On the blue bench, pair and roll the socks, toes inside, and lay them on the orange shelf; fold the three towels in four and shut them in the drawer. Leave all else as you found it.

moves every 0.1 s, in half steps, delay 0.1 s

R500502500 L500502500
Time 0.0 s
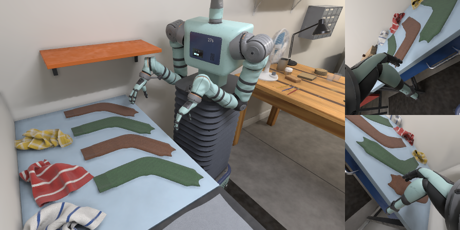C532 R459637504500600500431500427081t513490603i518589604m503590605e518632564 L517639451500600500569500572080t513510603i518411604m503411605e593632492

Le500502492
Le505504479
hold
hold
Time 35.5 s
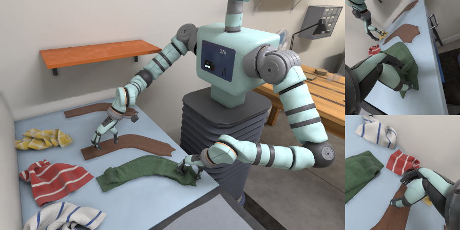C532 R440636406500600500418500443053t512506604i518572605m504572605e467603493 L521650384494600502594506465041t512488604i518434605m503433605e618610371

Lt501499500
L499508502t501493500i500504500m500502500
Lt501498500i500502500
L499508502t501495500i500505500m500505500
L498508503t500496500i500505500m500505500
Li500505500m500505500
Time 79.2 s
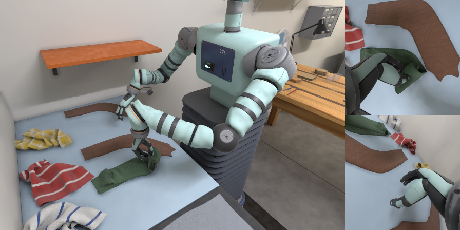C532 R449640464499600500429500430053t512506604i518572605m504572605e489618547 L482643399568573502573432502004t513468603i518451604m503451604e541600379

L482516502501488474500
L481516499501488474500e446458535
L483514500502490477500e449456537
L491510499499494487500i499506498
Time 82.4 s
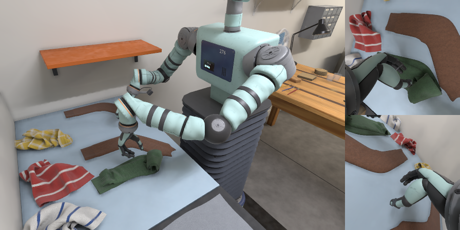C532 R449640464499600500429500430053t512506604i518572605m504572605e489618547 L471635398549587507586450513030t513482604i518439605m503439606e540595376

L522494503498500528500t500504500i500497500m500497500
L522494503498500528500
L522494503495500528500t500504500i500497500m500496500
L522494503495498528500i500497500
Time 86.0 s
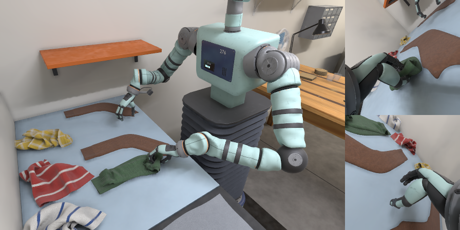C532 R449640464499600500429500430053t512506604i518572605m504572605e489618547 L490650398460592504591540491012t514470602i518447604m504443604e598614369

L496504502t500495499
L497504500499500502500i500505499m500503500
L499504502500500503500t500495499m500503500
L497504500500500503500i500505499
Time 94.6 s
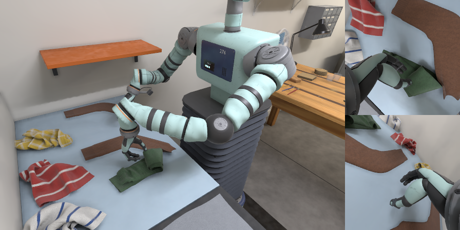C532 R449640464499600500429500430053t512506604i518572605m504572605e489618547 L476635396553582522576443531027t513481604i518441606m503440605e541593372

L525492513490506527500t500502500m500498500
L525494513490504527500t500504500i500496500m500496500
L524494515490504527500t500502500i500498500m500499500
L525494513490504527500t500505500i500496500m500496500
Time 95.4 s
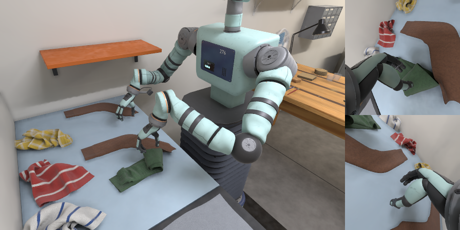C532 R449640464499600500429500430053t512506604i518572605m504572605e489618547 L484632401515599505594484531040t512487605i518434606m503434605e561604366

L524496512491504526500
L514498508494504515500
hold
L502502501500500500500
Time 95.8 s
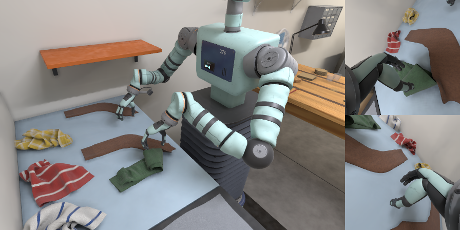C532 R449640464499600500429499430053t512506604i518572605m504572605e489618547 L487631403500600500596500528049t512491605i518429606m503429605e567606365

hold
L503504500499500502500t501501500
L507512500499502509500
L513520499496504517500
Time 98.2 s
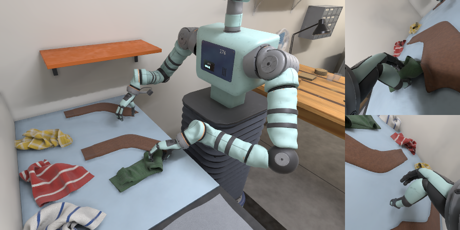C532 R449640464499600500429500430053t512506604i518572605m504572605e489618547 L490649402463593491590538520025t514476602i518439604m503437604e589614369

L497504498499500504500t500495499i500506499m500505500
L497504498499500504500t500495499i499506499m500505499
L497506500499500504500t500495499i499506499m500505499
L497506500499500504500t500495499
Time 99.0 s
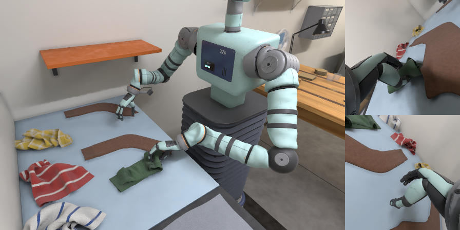C532 R449640464499600500429499430053t512506604i518572605m504572605e489618547 L488650401456589490587545519014t514471602i517444604m503443604e590615370

Lm500504499
hold
Lt500494499i500506499
hold
Lm500504500
Lt500493498i500506498
Li500507498m501505499
L501504498500500497500
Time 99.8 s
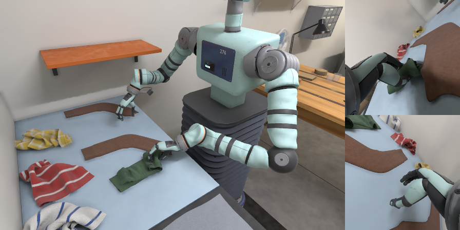C532 R449640464499600500429499430053t512506604i518572605m504572605e489618547 L488650401454588490586547519012t514470603i518445605m503445605e591616370

L507498497503498485500
L515492496508496471500m500505499e479480478
L518488496507496466500e472476473
L518486498507498466500t500492498
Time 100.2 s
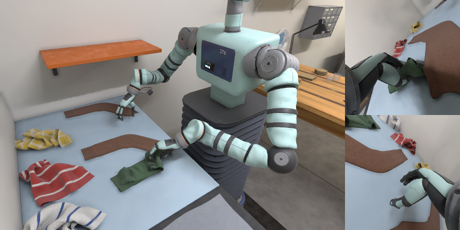C532 R449640464499600500429500430053t512506604i518572605m504572605e489618547 L491648400471595493593530523012t514470603i518446604m504445605e587612367

L518484498509496467500
L518484498508492471500i499506499
L516486499509492474500t500491497i499507498m500504498
L514486500509492474500
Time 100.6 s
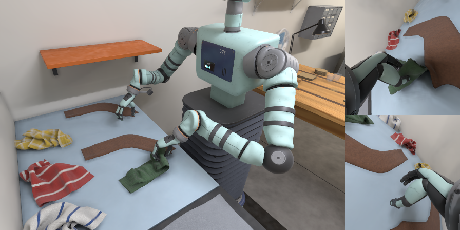C532 R449640464499600500429499430053t512506604i518572605m504572605e489618547 L495644400493600498596507528011t514470603i517447605m504447605e582610365

L516486499507492473500i500507498m500505499
L514486498507492473500m500504499
L502490497507490476500
L492496494509490477500
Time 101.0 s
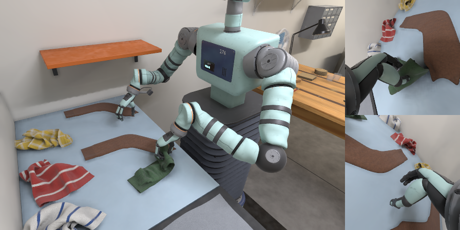C532 R449640464499600500429499430053t512506604i518572605m504572605e489618547 L498641400512599504593487534010t513470603i517448604m503447605e575609365

L487496494511490478500t500490497m500504499
L487496494511488478500
L487496494508488479500
L487496494508490479500i500507498
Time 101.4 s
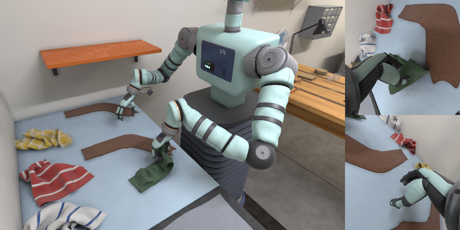C532 R449640464499600500429500430053t512506604i518572605m504572605e489618547 L495640399529595514586468540010t513471604i517448604m503448605e566606365

L486500492511490478500m500504498
L483504490513488478500t501489496
L481504489513486478500
L481504489513486478500
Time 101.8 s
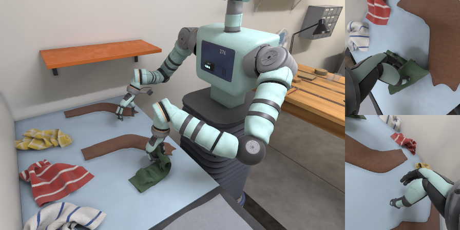C532 R449640464499600500429500430053t512506604i518572605m504572605e489618547 L492640397543587526575450544010t513471604i518448604m503448604e558602366

L483504490513488478500
L483506490513488478500
L484510491514490480500
L485512490514492483500
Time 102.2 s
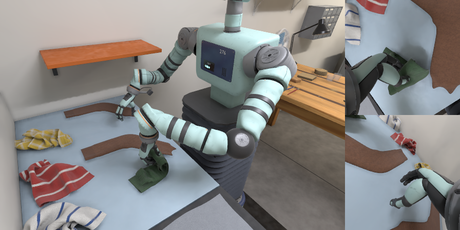C532 R449640464499600500429500430053t512506604i518572605m504572605e489618547 L488641395554574539560433543010t513471604i518448604m503448604e550598368

L485512490513492485500
L486514492512492484500
L486514492513492482500
L487514491512492484500
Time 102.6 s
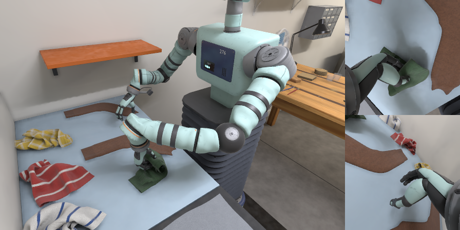C532 R449640464499600500429500430053t512506604i518572605m504572605e489618547 L484643393561562550548421539010t513471604i518449604m503448604e543595371

L492510494507494490500
hold
L503500500499500502500
hold
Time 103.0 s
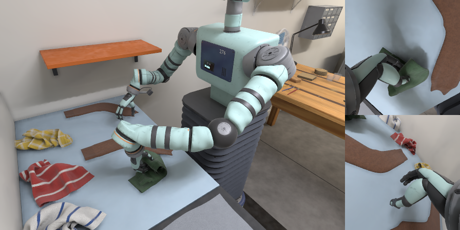C532 R449640464499600500429500430053t512506604i518572605m504572605e489618547 L483644392562557553543418537010t513471604i518449604m503448604e540594373

hold
hold
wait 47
L503502495
L507502490
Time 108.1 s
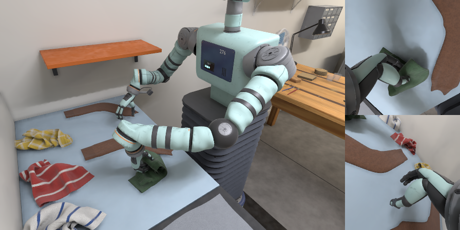C532 R449640464499600500429500430053t512506604i518572605m504572605e489618547 L483644392562558553544418538010t513471604i518449604m503448604e541594373

L508502489
L508502489
hold
hold
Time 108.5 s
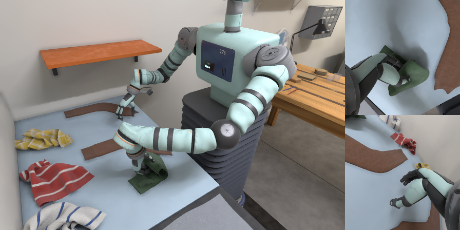C532 R449640464499600500429500430053t512506604i518572605m504572605e489618547 L485644390562558553544418537010t513471604i518449604m503448604e542594372

hold
L498504496
L495508494
L496506495
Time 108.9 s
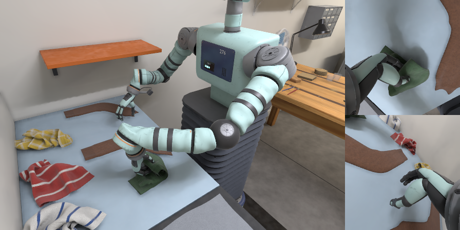C532 R449640464499600500429500430053t512506604i518572605m504572605e489618547 L484645389562558553544418538010t513471604i518449604m503448604e541594372

L498500499
L500498500t501493498i500504499m501502500
L500498500t500501500i500499501m500498501
L500498497t500509501i500493501m500493501
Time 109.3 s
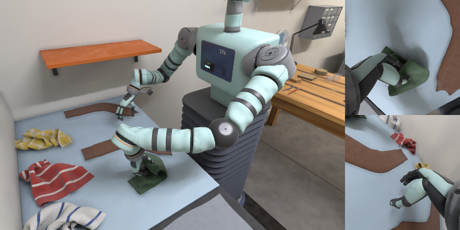C532 R449640464499600500429500430053t512506604i518572605m504572605e489618547 L483644389562558553544418538011t513472604i518448605m504448605e541593373

L500498497t499509500i500493500m500493500
L493496495t499508500i500493500m500494500
L488496489i500497500
L485496487t500501500m500499500
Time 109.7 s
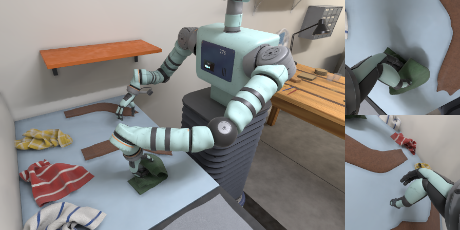C532 R449640464499600500429500430053t512506604i518572605m504572605e489618547 L482643387562557553544418537028t512481604i518440605m503440605e539592373

L485496487i500501500m500501500
L485494487
L489494487499500502500t500499500
L493484493492506511500
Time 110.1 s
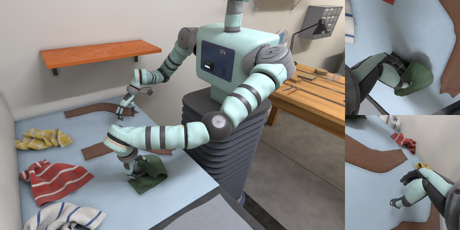C532 R449640464499600500429500430053t512506604i518572605m504572605e489618547 L478642384562558553544418538027t512481604i518441605m503441605e535589375

L497472498483510520500
L501468498480512525500
L503470502481512526500t500502500i500498500m500498500
L510478507483508524500e538516478
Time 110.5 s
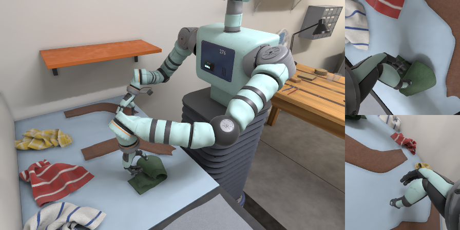C532 R449640464499600500429500430053t512506604i518572605m504572605e489618547 L477636383554575539561434543027t513481604i518441605m503441605e542590368

L515488513483506524500t500503500i500497500m500497500
L518492516484504526500t500503500m500497500
L521494515484504526500i500498500
L521494515484504526500t500503500i500497500m500497500
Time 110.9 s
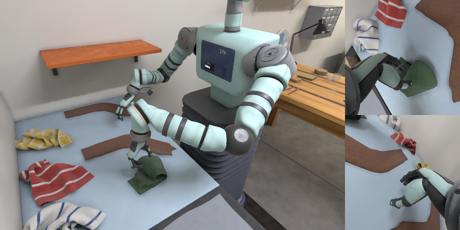C532 R449640464499600500429500430053t512506604i518572605m504572605e489618547 L480634386539588526574453549034t512484604i518438605m503437605e552595364

L520492517485504524500
L520492517485504524500t500504500i500496500m500497500
L520494517484504526500t500502500i500498500
L521494515484504526500t500504500i500496500m500496500
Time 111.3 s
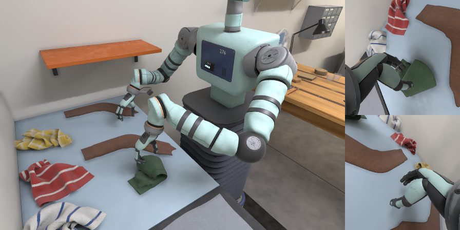C532 R449640464499600500429500430053t512506604i518572605m504572605e489618547 L484632389521597513583475551040t512487604i518434605m503434605e560599362

L520494517484504526500t501502500i500498500m500498500
L520496517483504524500t501504500i500496500m500496500
L518496516484504523500
L513498509492502514500
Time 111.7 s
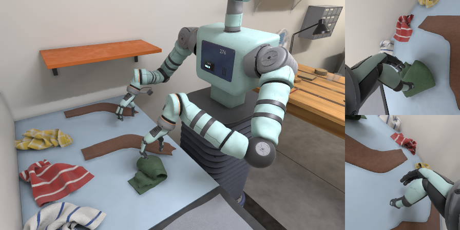C532 R449640464499600500429500430053t512506604i518572605m504572605e489618547 L487630392502600500587498550047t513491604i518430605m503430605e567603362

hold
Lt500501500
hold
L502502501499500502500t500502500i500499500m500499500
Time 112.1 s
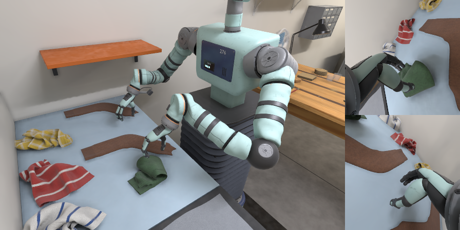C532 R449640464499600500429500430053t512506604i518572605m504572605e489618547 L488630392500600500587500549049t513492604i518430605m503430605e568603362

L507512500494504508500
L510522500491506516500t500502500i500498500m500498500
L513526499491508520500
L514526500491508520500t500502500i500498500m500498500
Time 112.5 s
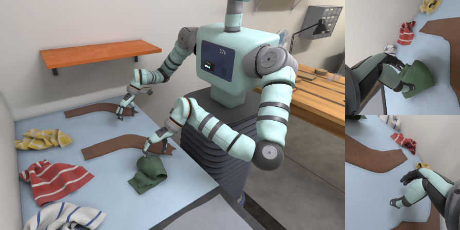C532 R449640464499600500429500430053t512506604i518572605m504572605e489618547 L489634392489599495588512546052t513493604i518428605m503428605e575605362

L514526500491508520500t500502500i500498500m500498500
L513528499491508520500t500502500i500498500m500498500
L512528501491508520500t500502500i500498500m500498500
L512528501492508519500
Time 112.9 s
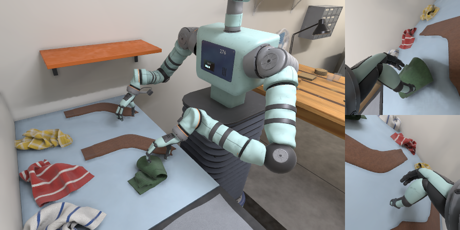C532 R449640464499600500429500430053t512506604i518572605m504572605e489618547 L491640392474596488588529539057t513495604i518426605m503426605e584607361

L509526501495504511500
L504524501
L502524501
L502524501
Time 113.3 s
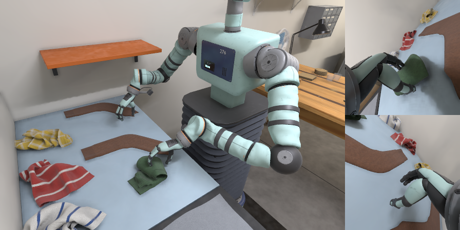C532 R449640464499600500429500430053t512506604i518572605m504572605e489618547 L492645392469594487587534536058t513496604i518425605m503425605e587608363

L502522501
L502522501t500497500i500503500m500503500
L498516499498500503500t500496500m500501500
L498510499498502506500t500491500i499505500m500503500
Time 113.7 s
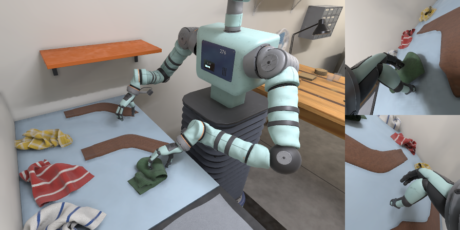C532 R449640464499600500429499430053t512506604i518572605m504572605e489618547 L492648392468594486587535536056t513495604i518427605m503426605e587609364

L495510497498500506500t501486500i499508500m500505500
L495510497498500506500t501489500
L495508497497500508500t501488498i500510499m500507499
L497506498497500508500t500490498i500510499m500507499e500500500
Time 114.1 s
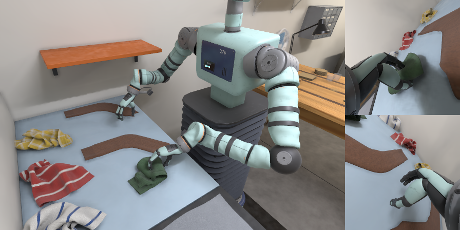C532 R449640464499600500429500430053t512506604i518572605m504572605e489618547 L491649391464592485585539535037t514482604i517433605m503431605e588610364

L496506499497500508500t500491498i500510499m500507499e498500499
L497506498495500507500t500493499i500509499m500506500
L498506499497500505500t500494499i500509499m501506500
L497506498498500506500t500494499
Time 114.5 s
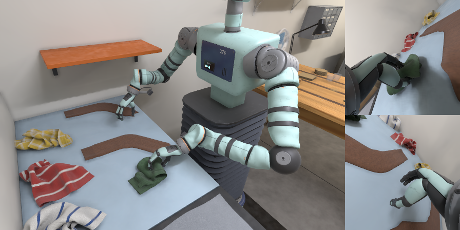C532 R449640464499600500429499430053t512506604i518572605m504572605e489618547 L489649391459589483583545534024t513475603i517439605m503437605e588610364

L497506498498500506500t500494499i500508499m500506499
L497506498498500506500t500493499i500508499
L495508497498500506500m500505499
L495508497498500506500t500493498i500508498m500505499
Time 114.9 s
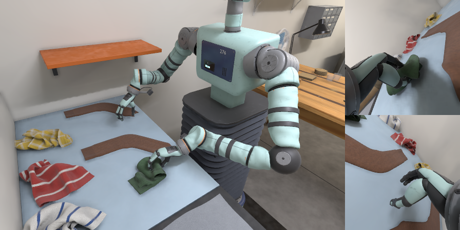C532 R449640464499600500429499430053t512506604i518572605m504572605e489618547 L488649390454587481580549533020t513473603i518441605m503440605e589611365

L495508497497500505500t501493498i500508498m500505499
L497508498497500505500
hold
L498506499
